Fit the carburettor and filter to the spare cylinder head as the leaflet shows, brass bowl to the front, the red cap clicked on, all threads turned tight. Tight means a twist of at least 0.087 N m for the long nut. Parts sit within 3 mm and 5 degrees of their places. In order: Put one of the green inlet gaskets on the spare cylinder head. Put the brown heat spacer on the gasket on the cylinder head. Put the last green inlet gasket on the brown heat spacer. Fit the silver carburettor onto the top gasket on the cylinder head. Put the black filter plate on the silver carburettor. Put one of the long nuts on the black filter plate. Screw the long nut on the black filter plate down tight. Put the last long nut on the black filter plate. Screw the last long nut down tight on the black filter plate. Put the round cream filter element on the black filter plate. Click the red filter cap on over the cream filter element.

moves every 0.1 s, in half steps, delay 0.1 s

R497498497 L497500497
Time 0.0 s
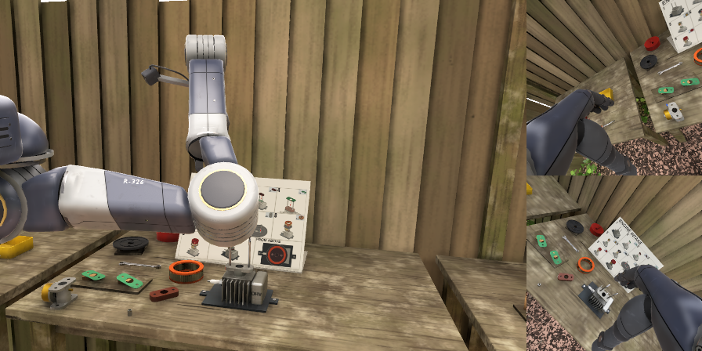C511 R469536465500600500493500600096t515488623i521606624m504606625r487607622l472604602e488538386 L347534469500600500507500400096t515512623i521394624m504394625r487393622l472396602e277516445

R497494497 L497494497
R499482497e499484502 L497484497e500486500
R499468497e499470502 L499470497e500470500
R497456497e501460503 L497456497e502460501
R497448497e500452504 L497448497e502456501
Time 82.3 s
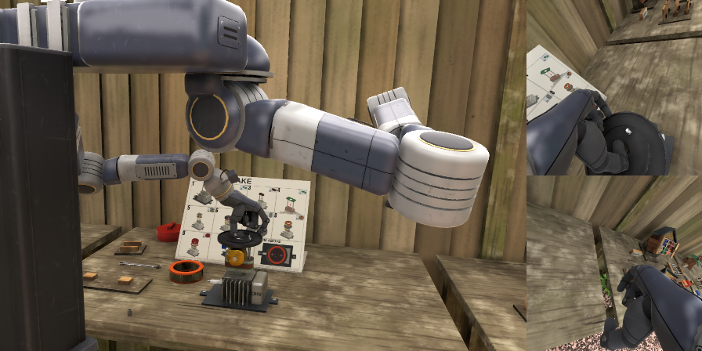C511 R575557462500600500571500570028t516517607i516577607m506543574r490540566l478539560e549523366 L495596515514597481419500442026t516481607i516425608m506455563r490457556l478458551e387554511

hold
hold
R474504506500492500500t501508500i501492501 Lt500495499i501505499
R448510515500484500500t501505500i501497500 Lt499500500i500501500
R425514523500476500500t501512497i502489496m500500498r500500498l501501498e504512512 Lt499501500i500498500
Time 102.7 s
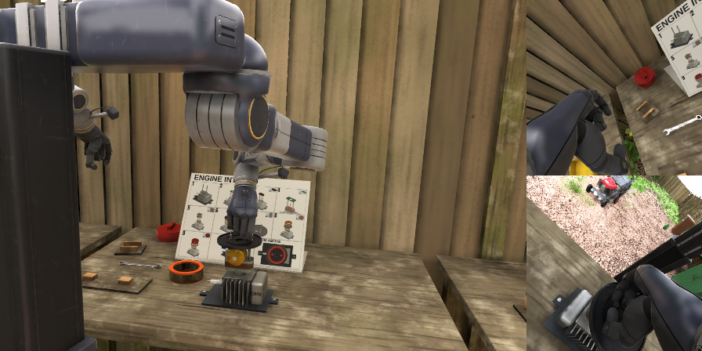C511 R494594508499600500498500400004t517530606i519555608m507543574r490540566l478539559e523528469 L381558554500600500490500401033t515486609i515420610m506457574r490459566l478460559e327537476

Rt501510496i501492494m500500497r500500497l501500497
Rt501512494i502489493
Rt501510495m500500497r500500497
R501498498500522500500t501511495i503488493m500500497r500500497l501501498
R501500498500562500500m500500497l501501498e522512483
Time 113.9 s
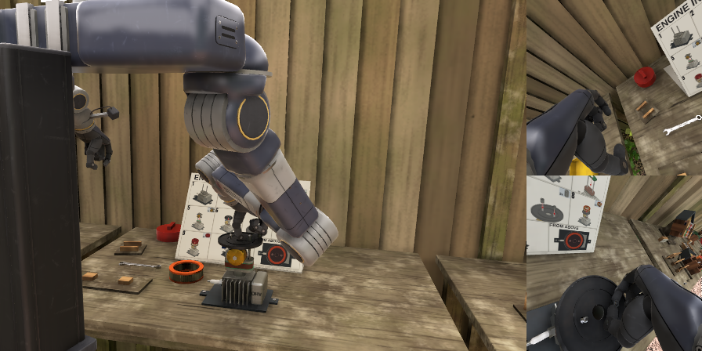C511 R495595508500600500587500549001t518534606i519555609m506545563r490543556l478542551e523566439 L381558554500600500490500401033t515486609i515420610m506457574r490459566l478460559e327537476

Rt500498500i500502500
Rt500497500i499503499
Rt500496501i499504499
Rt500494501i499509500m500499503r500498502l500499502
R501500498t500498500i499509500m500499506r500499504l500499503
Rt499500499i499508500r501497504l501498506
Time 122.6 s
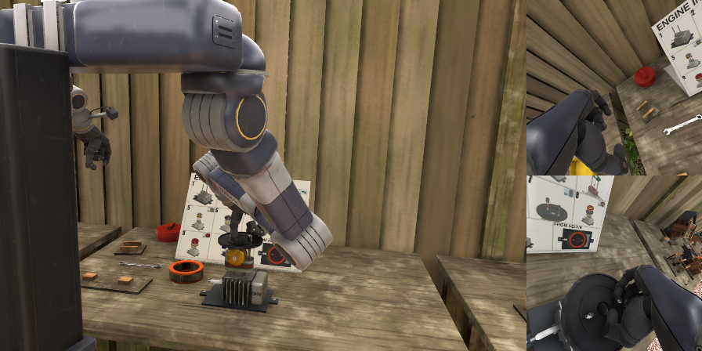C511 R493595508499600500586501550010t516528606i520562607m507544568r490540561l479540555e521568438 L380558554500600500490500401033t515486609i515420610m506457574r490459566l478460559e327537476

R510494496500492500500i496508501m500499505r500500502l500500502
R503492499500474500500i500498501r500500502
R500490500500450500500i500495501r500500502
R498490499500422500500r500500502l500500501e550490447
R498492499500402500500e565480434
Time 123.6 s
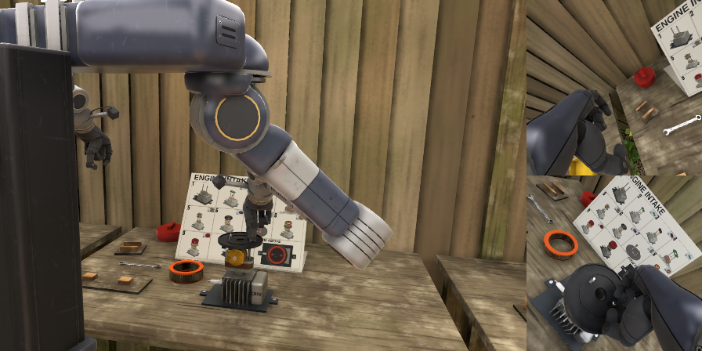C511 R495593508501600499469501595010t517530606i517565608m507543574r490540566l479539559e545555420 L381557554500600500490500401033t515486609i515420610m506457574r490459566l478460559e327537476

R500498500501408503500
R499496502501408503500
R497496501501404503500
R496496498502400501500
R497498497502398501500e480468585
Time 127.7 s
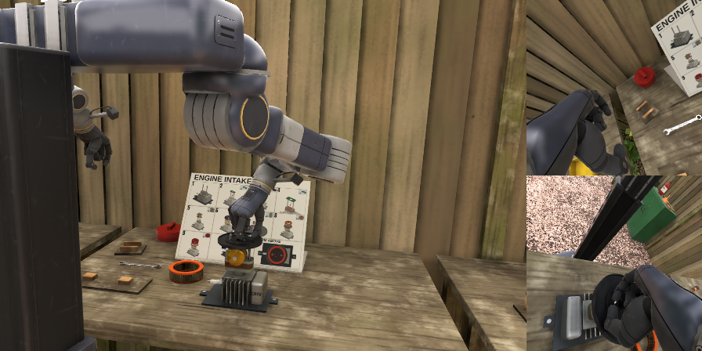C511 R493595509500600500420500440000t518535607i519555609m507544564r491540558l479540552e538534455 L381558554500600500490500401033t515486609i515420610m506457574r490459566l478460559e327537476

R505502498500594500500e553524420
R506502496501592498500
R506502496501592498500r500502499
R506502496500594500500e533516421
R505502493500594500500
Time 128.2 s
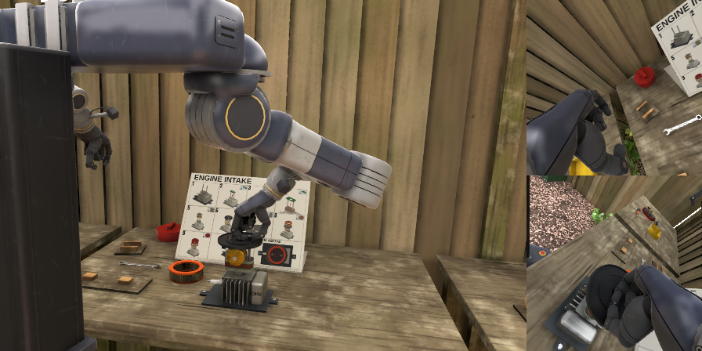C511 R494595509501600500403501524000t518535607i519555609m507545563r490542556l478541551e550539433 L381558554500600500490500401033t515486609i515420610m506457574r490459566l478460559e327537476

R505502493500590500500e516516437
R503500493500576500500e501530451
R503500493500560500500
R503500493500552500500
R503500493500550500500
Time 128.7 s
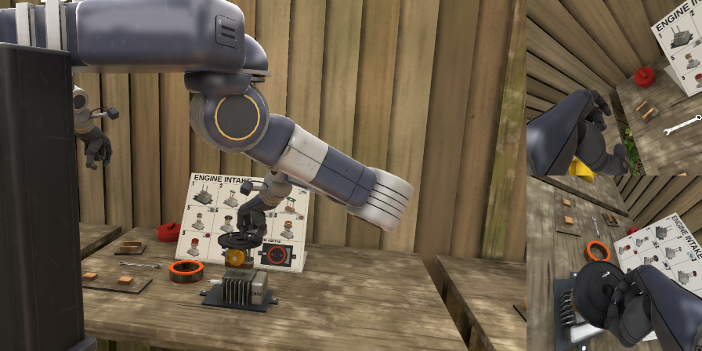C511 R495595509500600500443500582000t518535607i519555609m507545563r490543556l478541551e551545422 L381558554500600500490500401033t515486609i515420610m506457574r490459566l478460559e327537476

R501500492500550500500
R503500493498552499500
R503500493498552499500
R503500493501552498500
R503500493501552498500e473530513
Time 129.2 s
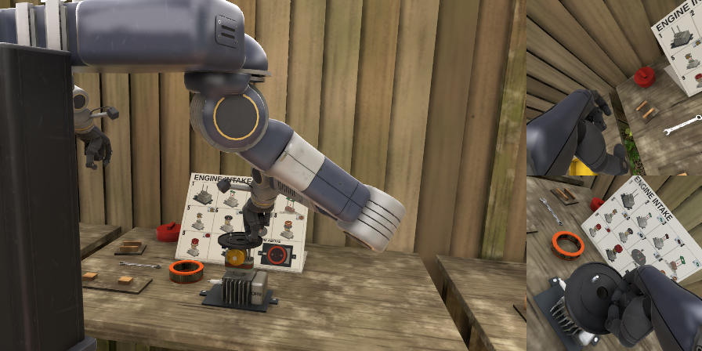C511 R495595509500600500488500599000t517535607i519555609m507545563r490543556l478541551e545554420 L381558554500600500490500401033t515486609i515420610m506457574r490459566l478460559e327537476

R503500493498550499500
R503500493498550499500
R503500493498552499500
R501500492498552499500
R501500492498550499500i506473476e468516534
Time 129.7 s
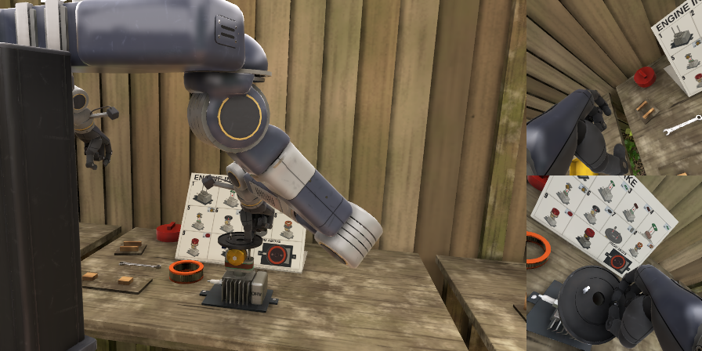C511 R495595509500600500530500595000t516535607i519555609m507545563r490543556l478541551e538561424 L381558554500600500490500401033t515486609i515420610m506457574r490459566l478460559e327537476

R503500493500534500500e481506525
hold
hold
Rt506521487i505477482 L494512498501516503500t501497498i501504498
Rt502509495i501490494 L486530503504534506500t502488497i502512498
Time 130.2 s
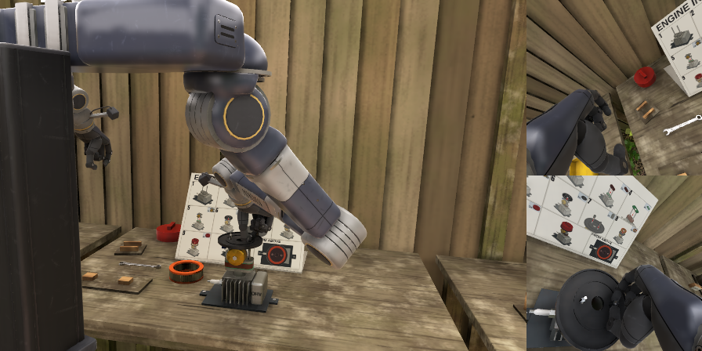C511 R495595509500600501552499585000t515535607i519556609m507545563r490543556l478541551e534563429 L381558554499600500488500401032t515486609i515420610m506457574r490459566l478460559e327538475

Rt500499500i500501500 L478544506508548508500e497522460
Rt499498500i500502500 L472552505510558508500t501493499i500506499e499522456
Rt500496500i500504500 L470558505511564509500t500501500i500504500e503526462
Rt500496500i500504500 L469560507514564508500t500502500e507526473
Rt501493500i499510499m500499505r500498503l501498502 L468560508515564506500t500501500
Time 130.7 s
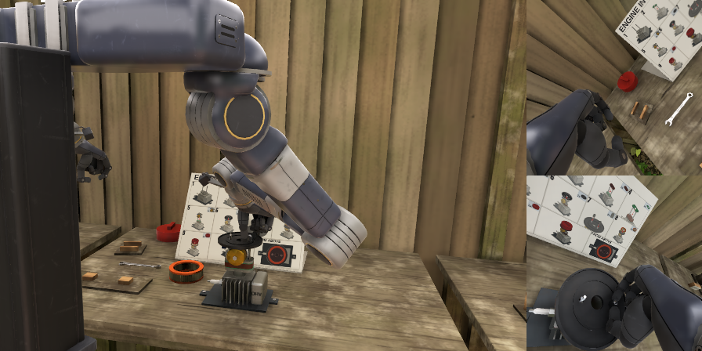C511 R495595508500600500553500585004t514532607i518558609m507545563r490543556l478541551e534563429 L373572557494599510440504420017t517476607i517432608m506457574r490459566l478460559e327544464

R501498498t502497500i499510499m500499506r500498506l500498505 L468560508513566505500t500497500
R501482498t502499500i499508499m499500507r500500505l500498505 L466560508514566504500t500499499i500502499
R506464496t502501500i500501500m499500506r500500503 L466558508516566503500t500494498i501506497m500500498r500500498l501500499
R527456481499502502500i500498500m500500505r500500502l501500502 L468558508515564500500t500499499i500502499m499500500r500500499l501501500
R556456465499504502500i500497500r500500502l501500502 L468554508513560499500t501495499i501504499m500500498r500500498l500500499
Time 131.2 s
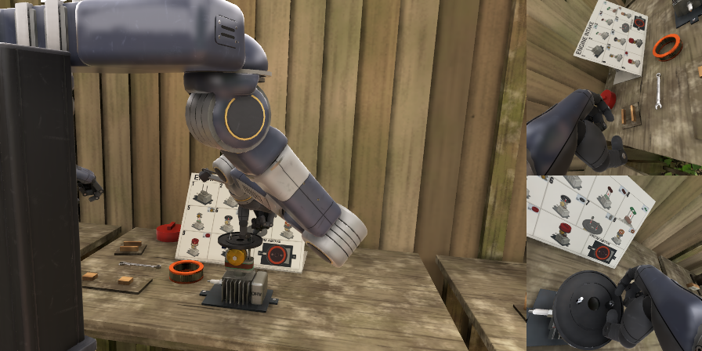C511 R496591508500600500553500585013t517528607i518568608m506544571r490541562l478539556e534562430 L365588560501597523407509465013t517474606i518435607m506457574r490459566l479460559e330549466

R576460454500506500500m500500502r500500502e533488447 L474544504512550498500t500500502i499496502m500500501r500500501l500500501e510490550
R586464449500508500500r500500502l500500502e533486436 L481530503509536499500t500500501l500500501
R588466446498508499500e527490431 L491514501506520500500t500502501
R587466448498508499500r500500502e520490431 L498504499i500499500
R586466449500508500500r500499501e517488429
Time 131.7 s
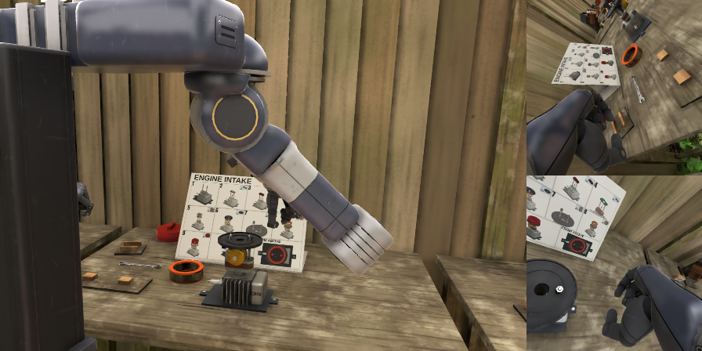C511 R518579495500600500558500581011t517529607i518566608m506544574r490541565l479539559e543559410 L360599562514595529401513506012t517472606i517433608m506457574r490459566l479461559e333548477

R584466449500508500500r500499501e514486430
R587468448500506500500e509486432
R587468448500506500500e505484437
R587466448500508500500e502482442
R586466449500508500500e502482449
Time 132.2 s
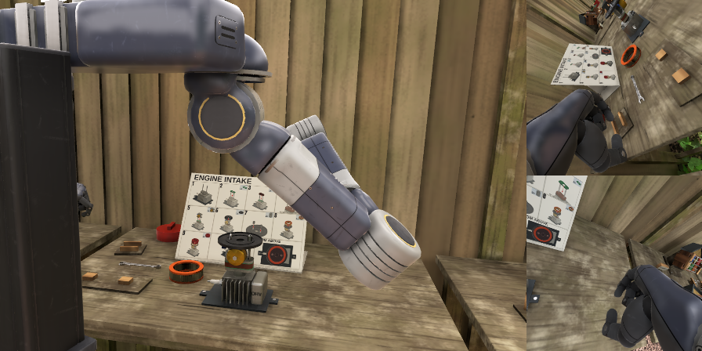C511 R540571482500600500563500578011t517529607i518566608m506544574r490540566l479539559e545556395 L360599562514595529401513505013t517473606i517434608m506457574r490459566l479461560e333548477

R586466449500508500500e500480452
R586468449498508499500e501480457
R584468449499508497500e500480463
R581468452501508498500e502480468
R566474461500506500500e503482477
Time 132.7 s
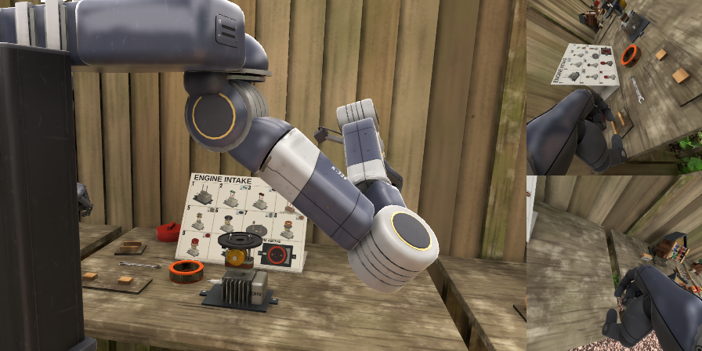C511 R566561467500600500569500572011t517529607i518566608m506544574r490540566l479539559e545549380 L360599562514595529401513505013t517473606i517434608m506457574r490459566l479461560e333548477

R547482470500504500500e502486486
R524490484 L499498497
R507496494
hold
hold
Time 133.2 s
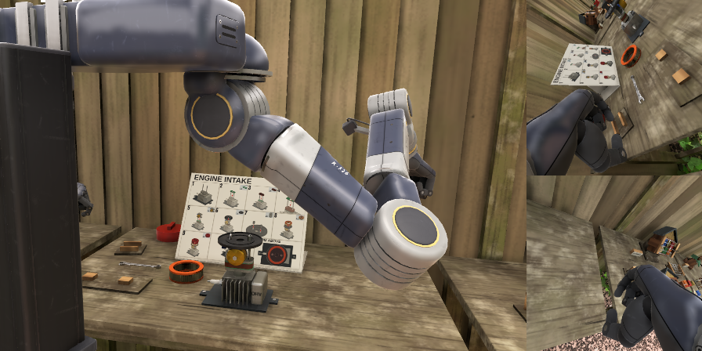C511 R575557462500600500571500570011t517529607i518566608m506544574r490540566l479539559e545547378 L360598562514595529401513505013t517473606i517434608m506457574r490459566l479461560e333548477

hold
hold
R497500497
hold
R499500497
hold
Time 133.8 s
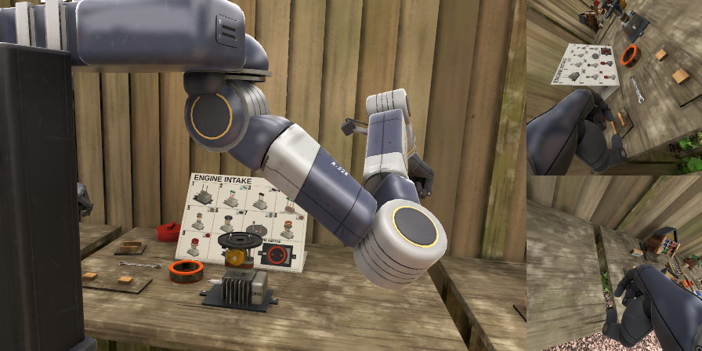C511 R574558462500600500571500570011t517529607i518566608m506544574r490540566l479539559e545548377 L360599562514595529401513505013t517473606i517434608m506457574r490459566l479461560e333548477

hold
B503500498
B510502493
B521504487
B531505480
B540506474
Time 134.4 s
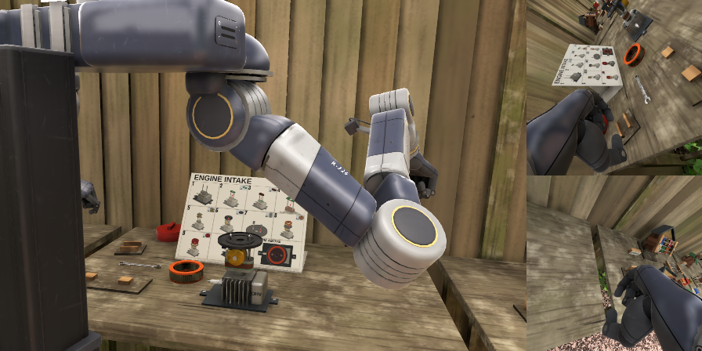C511 R577557462500600500573500568011t517529607i518566608m506544574r490540566l479539559e545548380 L365598569515594529401513508013t517473606i517434608m506457574r490459566l479461560e336548484

B547508469
B551509467
B553509465
B554508465
B552508466
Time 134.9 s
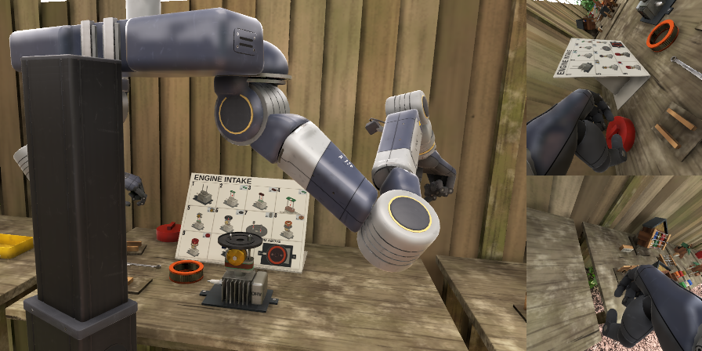C511 R593558473500600500582500557011t517529607i518566608m506544574r490540566l479539559e550548394 L398599608518595526403513522013t517473606i517434608m506457574r490459566l479461560e359548528

B547507469
B540506473
B533505478
B523504484
B513503491
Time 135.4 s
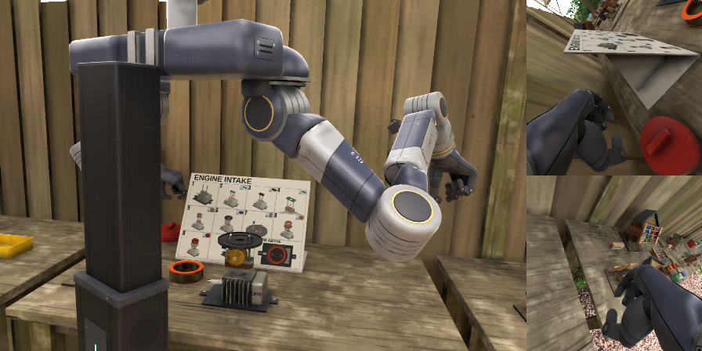C511 R605558477500600499587500550011t517529607i518566608m506544574r490540566l479539559e554548402 L423599629520595525406512531013t517473606i517434608m506457574r490459566l479461560e374548551

hold
hold
hold
hold
hold
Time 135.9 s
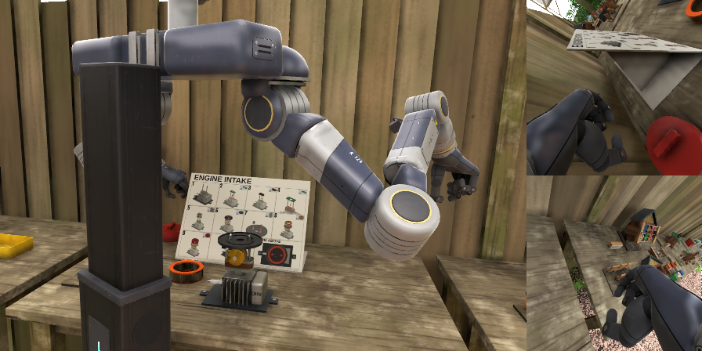C511 R605557476500600500587500549011t517529607i518566608m506544574r490540566l479539559e554548403 L425598630521595525406513531013t517473606i517434608m506457574r490459566l479461560e377548556

hold
hold
hold
hold
hold
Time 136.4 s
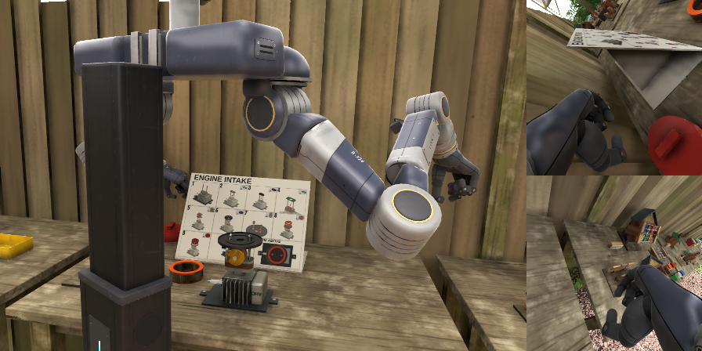C511 R605558477500600500587500549011t517529607i518566608m506544574r490540566l479539559e554548403 L425598631521595525406513531013t517473606i517434608m506457574r490459566l479461560e377548556

R501504498 L501502498
R500516500e502516501 L500516500e501516503
R500532500e502532501 L500532500e499534502
R499542497e500544500 L499542497e502544501
R499546497e497546501 L499546497e502544501
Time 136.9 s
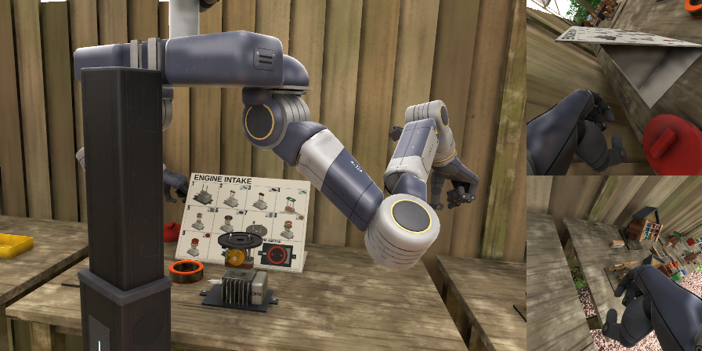C511 R606564477500600500587500549011t517529607i518566608m506544574r490540566l479539559e554554403 L425605631521595525406513531013t517473606i517434608m506457574r490459566l479461560e378554556

R499546497e497544501 L499546497e502542501
R499538497e502538501 L499536497e500538500
R499522497e506526500 L499522497e497530501
hold
hold
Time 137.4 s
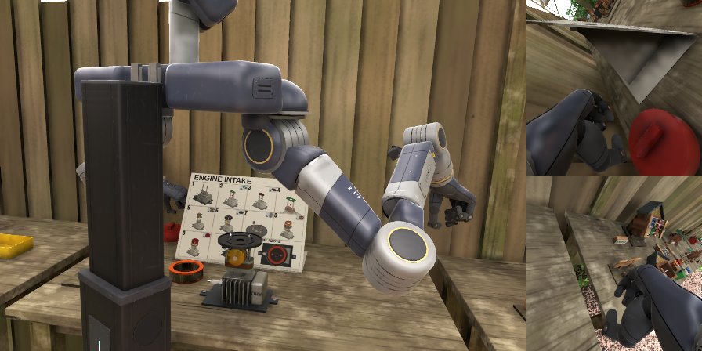C511 R606573477500600500587500549011t517529607i518566608m506544574r490540566l479539559e555563403 L425614631521595525406513531013t517473606i517434608m506457574r490459566l479461560e377563556

hold
hold
hold
L524506499501502498500
L548514499503504499500
L557518498503506499500
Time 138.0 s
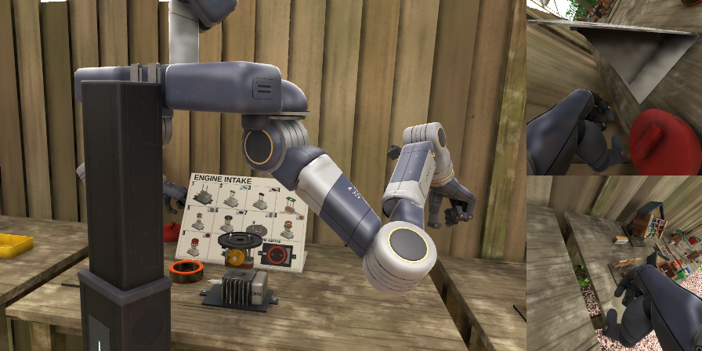C511 R605573477500600500587500549011t517529607i518566608m506544574r490540566l479539559e554562403 L427614631522594525406513532013t517473606i517434608m506457574r490459566l479461560e378563556

L555520499503506499500
L548526500505506498500
L543528501505508498500
L540528502503508499500
L540528502503506499500
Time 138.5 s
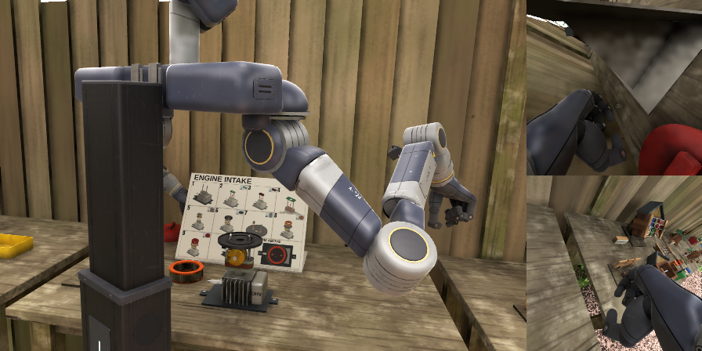C511 R605573477500600500587500549011t517529607i518566608m506544574r490540566l479539559e554562403 L443622631525593526409513539013t517473606i517434608m506457574r490459566l479461560e386568560

L540526502503506499500
L539522499503506499500e520502515
L536516496503504499500
L534512497503504499500
L533510494
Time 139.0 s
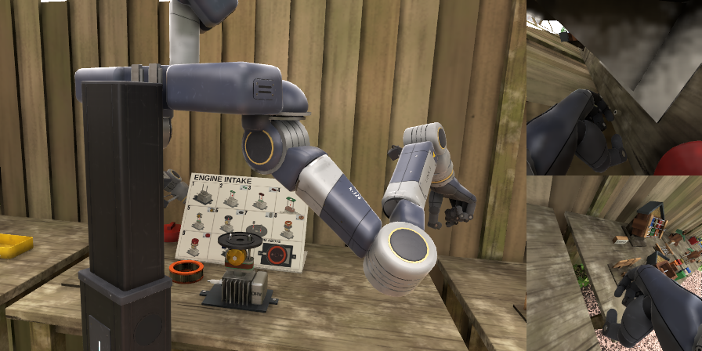C511 R606573477500600500587500549011t517529607i518566608m506544574r490540566l479539559e554563403 L453628632526593527411513544013t517473606i517434608m506457574r490459566l479461560e391569563

L531508493500502500500
L528506495500502500500
L528504495500504500500
L528504495
L526504496501502498500
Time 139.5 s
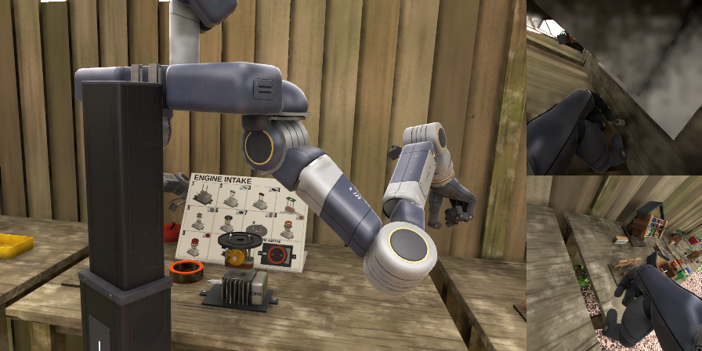C511 R606573477500600500587500549011t517529607i518566608m506544574r490540566l479539559e554563403 L463630630527593526413513547013t517473606i517434608m506457574r490459566l479461560e396570565

L515502495
hold
hold
L498500499
L498500499
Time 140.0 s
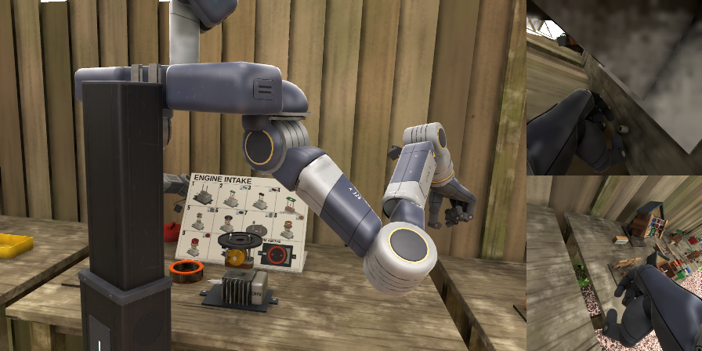C511 R605573477500600500587500549011t517529607i518566608m506544574r490540566l479539559e554563403 L466631630528592526413513547013t517473606i517434608m506457574r490459566l479461560e397571565

L498500499
L498508499499502502500
L499516497499504502500
L499518497
L499518497502502501500
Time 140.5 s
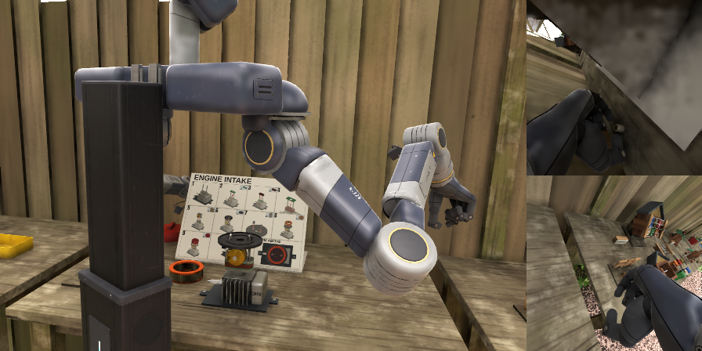C511 R606573477500600500587500549011t517529607i518566608m506544574r490540566l479539559e554563403 L466634630528593525414513549013t517473606i517434608m506457574r490459566l479461560e399571566

L498512499502502501500
hold
hold
hold
Lt500497501i500504500
Lt500496501i500505500
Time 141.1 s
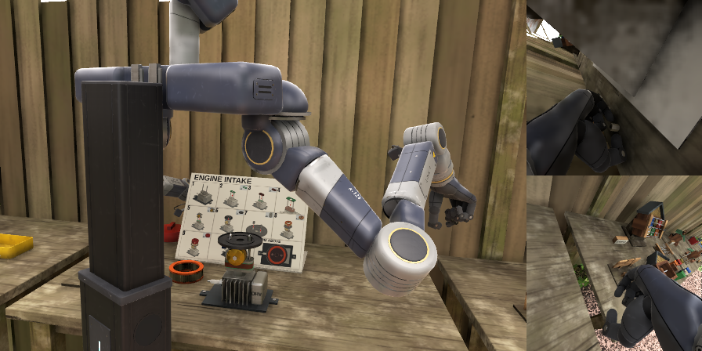C511 R606573477500600500587500549011t517529607i518566608m506544574r490540566l479539559e554563403 L466636630528593525414512550012t517472606i517434608m506457574r490459566l479461560e400571566

hold
Lt501497500i501505500
Li501505500
Lt501498500i501505500
Lt500497500i500505500
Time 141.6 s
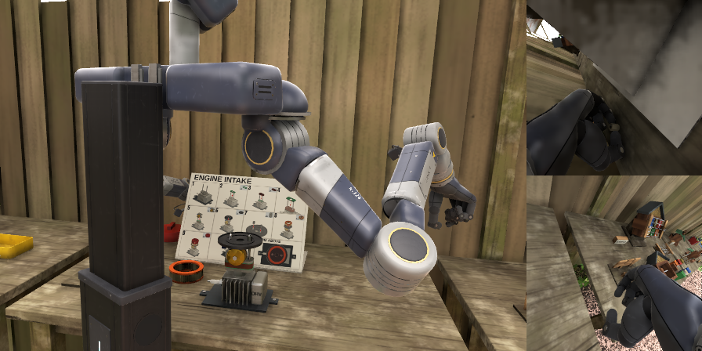C511 R606573477500600500587500549011t517529607i518566608m506544574r490540566l479539559e554563403 L466636630528593525414512550003t517468606i519441608m506457574r490459566l479461560e400571567

Lt500497500i500505500
Lt500499500i500501499
Lt501499499i501502498r500500499
Lt501497498i501504497m500500497r500500497l500500498
Lt501496498i501505497l501500497
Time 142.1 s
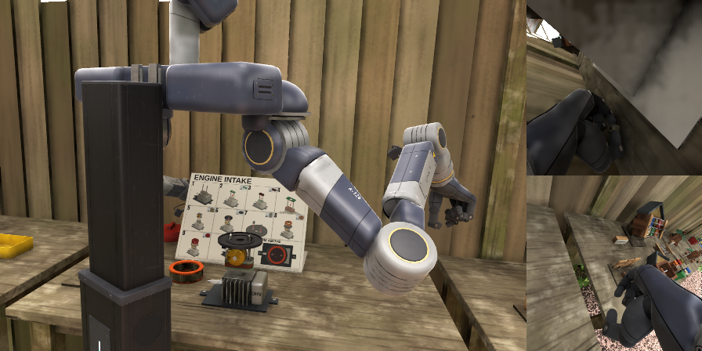C511 R606573477500600500587500549011t517529607i518566608m506544574r490540566l479539559e554563403 L466636630528593525414512550000t517466606i519444608m506457573r490459565l479461559e400571566

Lt500499500i500503499m500500497r500500497
L499490497i500502499m500500497r500500497l501499497
L498482499m500500497r500500497e491488505
L493476501m500500497
L484476502500498500500t500499499r500499498l500499499
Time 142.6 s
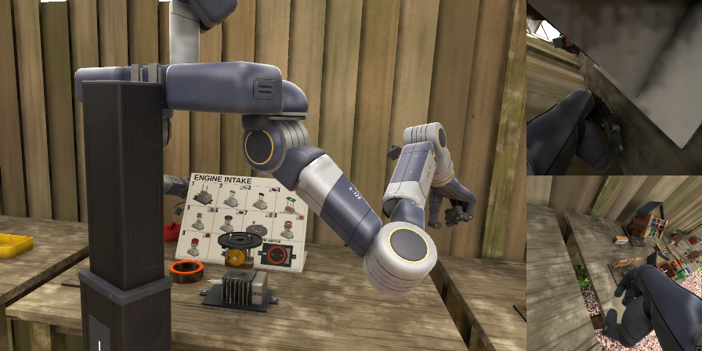C511 R606573477500600500587500549011t517529607i518566608m506544574r490540566l479539559e554563403 L466633630528593525414512550000t517466606i519444608m506457569r490460561l479460555e399570567

L469480502500496500500
L453484504498494499500
L446482505498492499500
L445480503500492500500
L442474499498492499500
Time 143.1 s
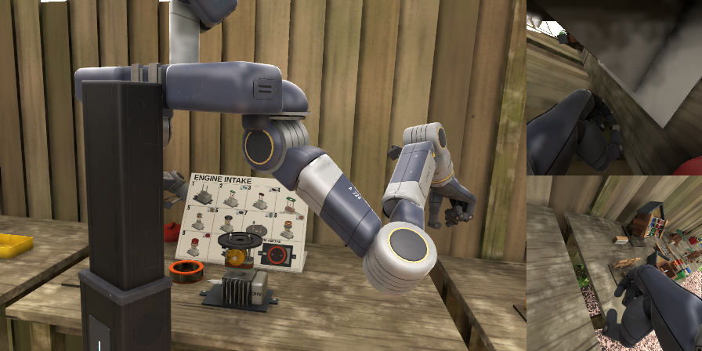C511 R605573477500600500587500549011t517529607i518566608m506544574r490540566l479539559e554563403 L455628631526593526412512545000t517466606i519444608m506457567r490459560l479459554e393569564

L442468498497492501500
L443462496497490501500e463484485
L442460493496490500500
L438460487497488503500
L437464480497484501500
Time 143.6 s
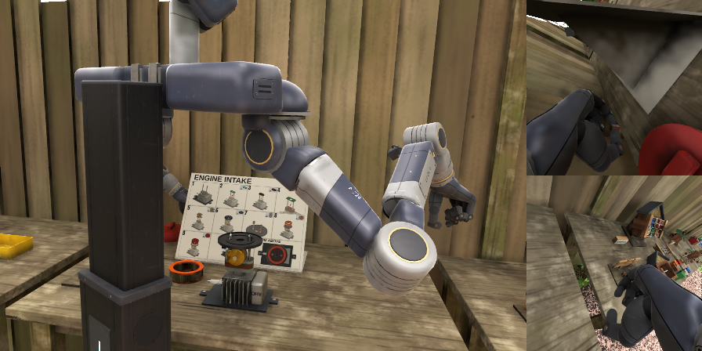C511 R605573477500600500587500549011t517529607i518566608m506544574r490540566l479539559e554562403 L439619631523594526408513536000t517466606i519444608m506457567r490459560l479459554e383566559

L431468473500478500500
L431472467500476500500e460504435
L441478469499480502500
L454484476500484500500
L475492487500490500500
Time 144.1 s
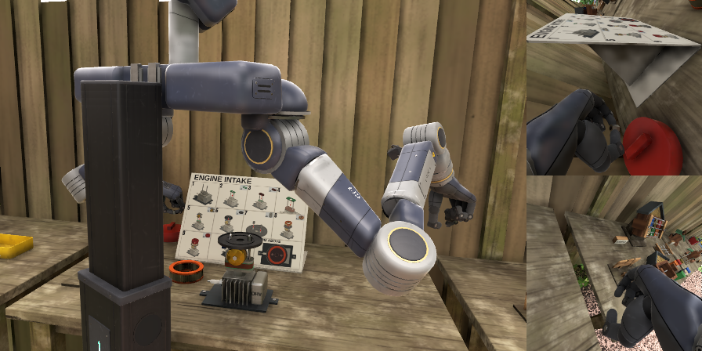C511 R605573476500600500587500549011t517529607i518566608m506544574r490540566l479539559e554562403 L420611623517594530402512516000t517466606i519444608m506457567r490459560l479459554e372567541

hold
hold
hold
hold
hold
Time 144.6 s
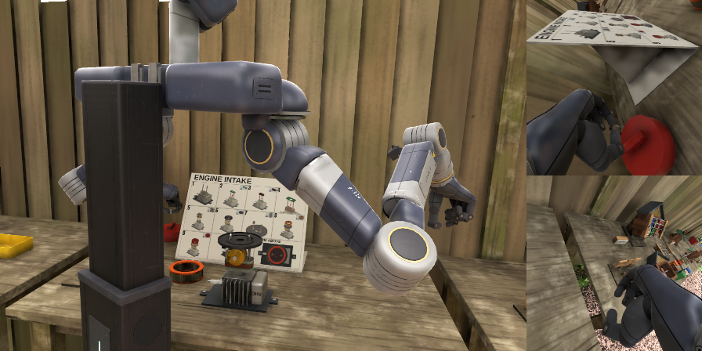C511 R606573477500600500587500549011t517529607i518566608m506544574r490540566l479539559e554562403 L419611623516594530402512515000t517466606i519444608m506457567r490459560l479459554e372568541

L496498498
hold
L498498499
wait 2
R499494497 L499494497
R499482497e502482501 L499482497e497480501
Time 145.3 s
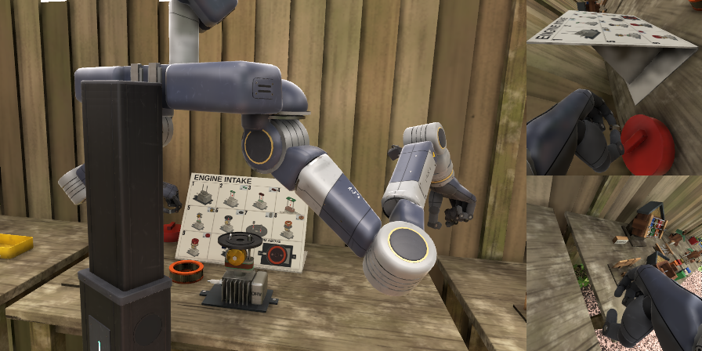C511 R605573477500600500587500549011t517529607i518566608m506544574r490540566l479539559e555562403 L419610623516594530402512515000t517466606i519444608m506457567r490459560l479459554e371567541

R499466497e500466500 L498464499e497464501
R499454497e502456501 L498454499e499458502
R498450499e506456502 L499452497e499458502
R498454499e504458502 L501454498e500460500
R499464497e498462499 L501462498e502462501
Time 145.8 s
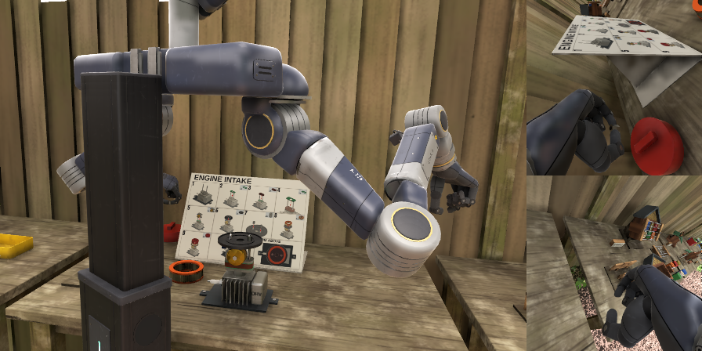C511 R605563477500600500587500549011t517529607i518566608m506544574r490540566l479539559e555553403 L418601623516594530402512515000t517466606i519444608m506457567r490459560l479459554e371558541

R499478497e492472499 L499478497e503468499
hold
hold
hold
hold
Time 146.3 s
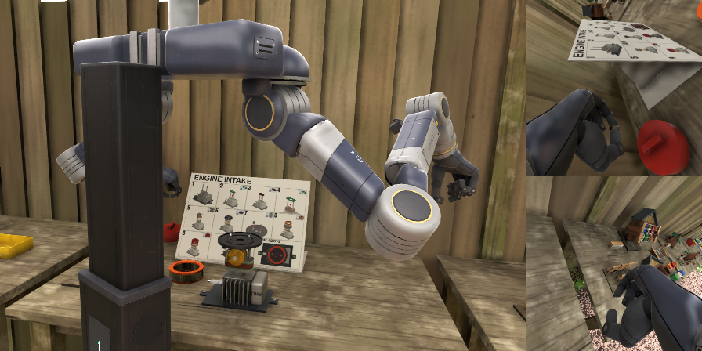C511 R605558477500600500587500549011t517529607i518566608m506544574r490540566l479539559e554548403 L418596623516594530402512515000t517466606i519444608m506457567r490459560l479459554e371552541

hold
B497499500
R499498497 B489496501
B476493502
B462489503
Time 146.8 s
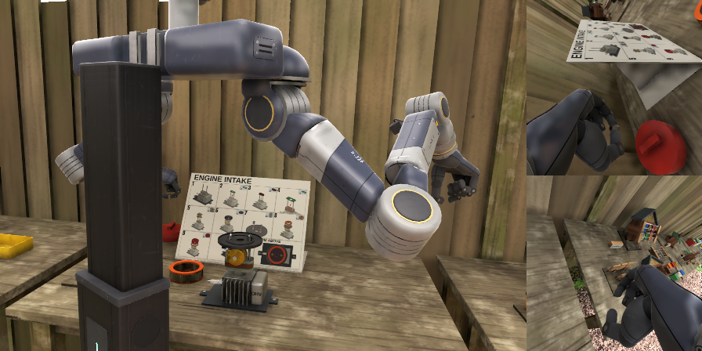C511 R604558474500600499587501549011t517529607i518566608m506544574r490540566l479539559e552548399 L417596619516594529402512514000t517466606i519444608m506457567r490459560l479459554e369552535

L495492487 B452486504
B446483504
B444483504
B446483505
B451485504
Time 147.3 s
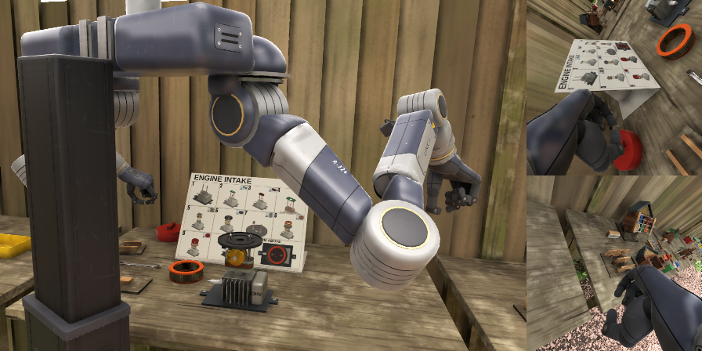C511 R591557448500600500587500550011t517529607i518566608m506544574r490540566l479539559e543548377 L402595591516594531402512513000t517466606i519444608m506457567r490459560l479459554e358552512

B458487503
B468491503
B481494502
hold
hold
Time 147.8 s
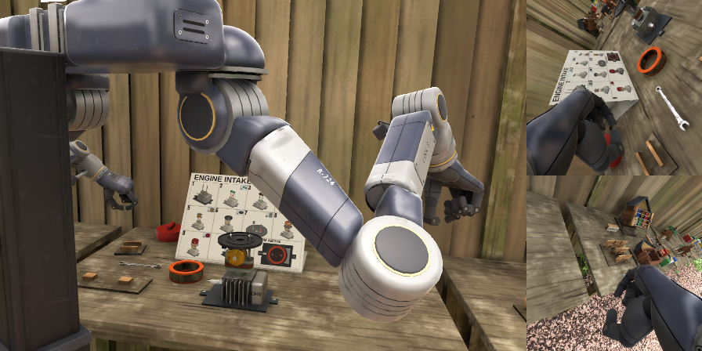C511 R584557432500600500586500551011t517529607i518566608m506544574r490540566l479539559e536547359 L393595573515594531401512512000t517466606i519444608m506457567r490459560l479459554e349552491

hold
hold
hold
hold
L524494484500490500500 B500500500
